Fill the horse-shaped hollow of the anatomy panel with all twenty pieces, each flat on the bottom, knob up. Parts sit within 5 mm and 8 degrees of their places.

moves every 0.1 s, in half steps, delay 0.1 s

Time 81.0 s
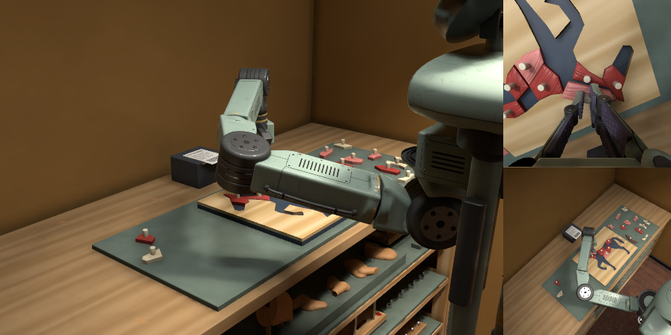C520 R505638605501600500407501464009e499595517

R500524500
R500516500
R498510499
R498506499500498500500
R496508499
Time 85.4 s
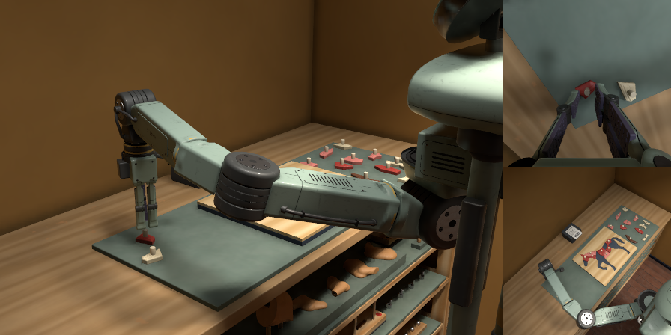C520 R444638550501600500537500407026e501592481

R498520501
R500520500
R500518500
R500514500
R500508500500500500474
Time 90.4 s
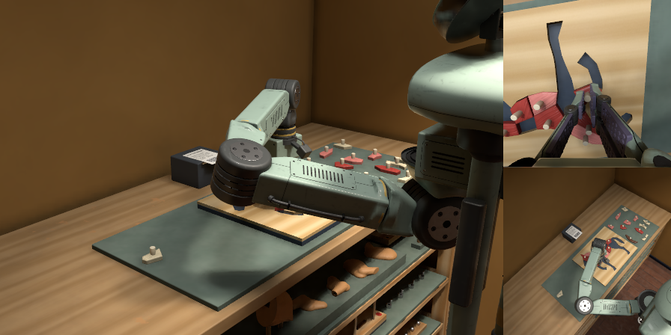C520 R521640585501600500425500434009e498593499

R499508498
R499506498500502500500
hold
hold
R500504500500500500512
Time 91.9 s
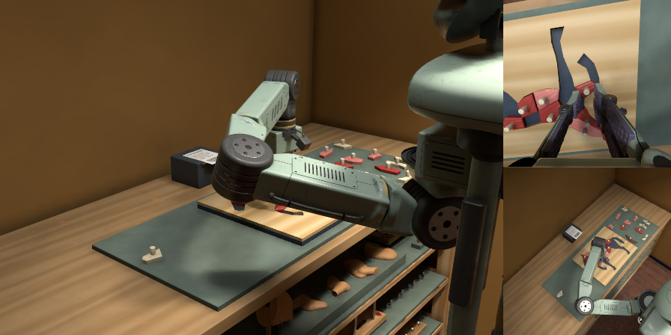C520 R520633584501600500426501433025e499591499

R453492463500460500500
R433498446500442500500e513488431
R416502432498426499500
R406502425498418499500
R401500421500414500500
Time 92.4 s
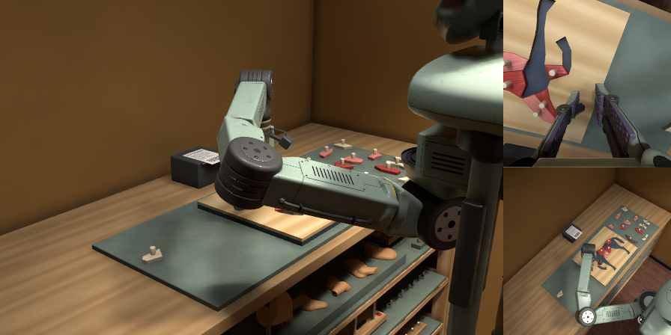C520 R504632571501600500466500406026e501588484

R397500418499412502500
R400500417498412501500
R400502417498412501500
R397502418499412502500
R399500421499412502500
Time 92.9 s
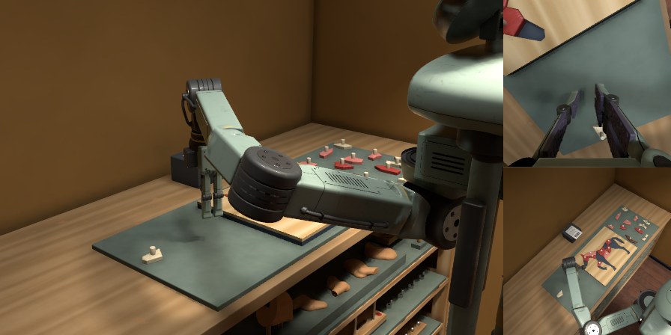C520 R477632549501600500545500411026e508586467

R404500424499416502500
R414502432498426501500
R431506445498440501500
R451512462499456502500
R469520478499474502500
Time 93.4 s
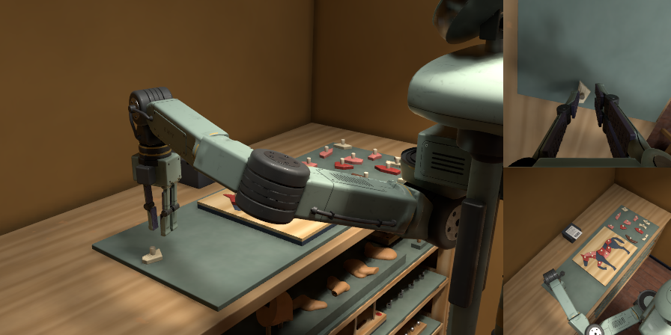C520 R455633531501600500591499459026e510585462

R485524489499488502500
R494520498
R500514500
R500506500500500500500
hold
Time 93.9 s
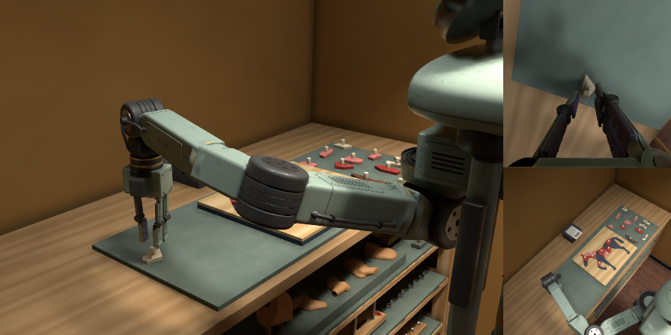C520 R452638529501600500594500467026e510587461

hold
hold
R500504500
R500510500
R498516499
R498520501
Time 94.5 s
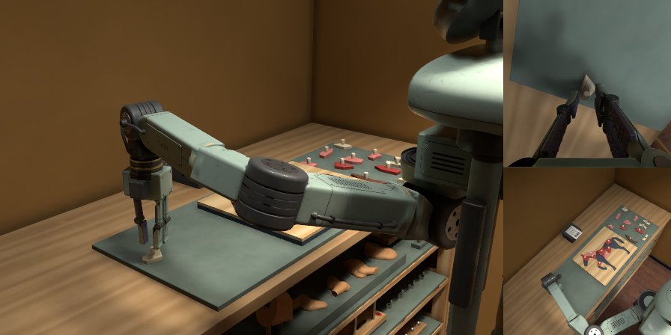C520 R451639529501600500594499467026e510587461

R499520502
R500518500
R501514498
R500508500500500500474
hold
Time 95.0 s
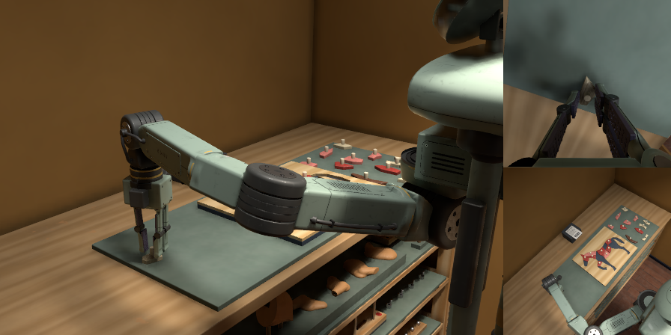C520 R451644529501600500594499467026e510589461

hold
hold
hold
hold
hold
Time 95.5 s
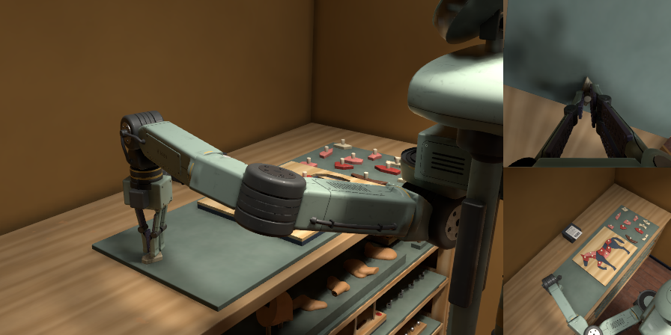C520 R451644529501600500594499467010e510590461

hold
R500498500
R500488500
R500474500
R500458500
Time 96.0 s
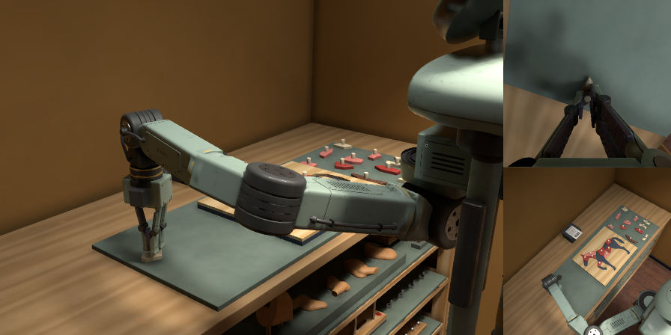C520 R451642529501600500594499467009e510589461

R503450503500498500500
R510452514500494500500
R521464527500488500500
R537482549500478500500
R554494571500468500500
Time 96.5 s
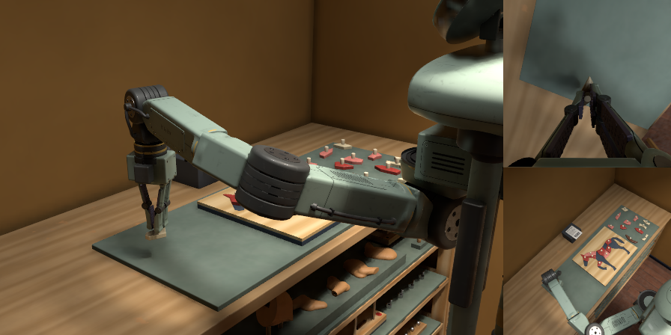C520 R454631533501600500596500473009e510584463

R570500591498460499500
R578500599500456500500e484490545
R583500605500452500500e482492551
R586500608501450498500e477502562
R582498607500450500500e476504570
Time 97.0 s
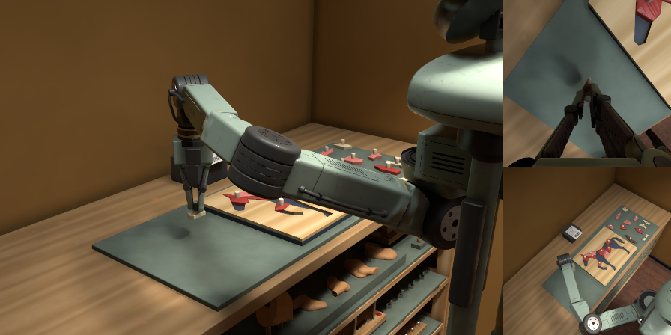C520 R474631558500600499599500512009e508579474

R581500604502450501500e481498574
R570500591502458501500e485502569
R559500575501464498500e485514562
R540502552501476498500e490510547
R525506533500484500500e496502528
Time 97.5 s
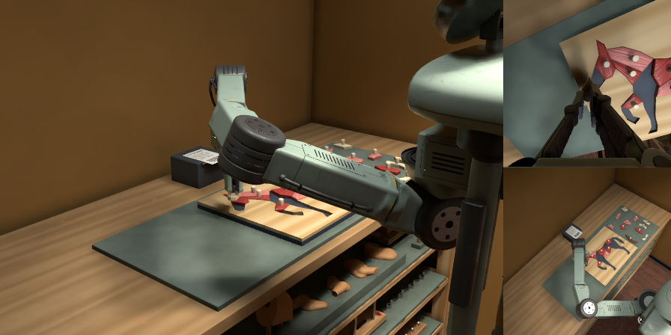C520 R493631583501600500587499549009e503580492

R512508516502492501500
R505508506
R500508500
hold
R500502500
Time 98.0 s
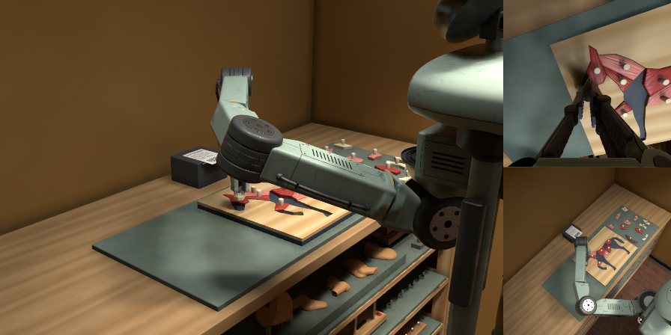C520 R495633586501600500585499553009e502581496

hold
hold
R500500500500494500500
R498500499500488500500
R498502499500482500500
R498504499500480500500
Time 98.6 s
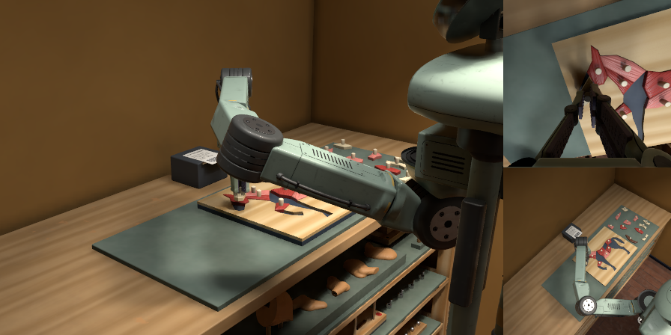C520 R495633586501600500582499558009e502581496

R500510500500484500500
R500514500500490500500
R500520500
R500522500500498500500
R500522500
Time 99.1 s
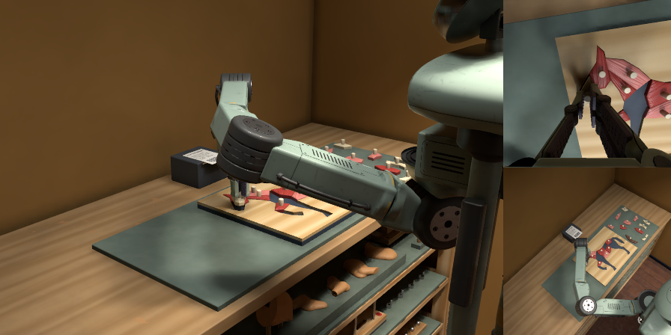C520 R495637586501600500575499566009e502581496

R500518500
R500514500
R500510500
R500508500
R500506500
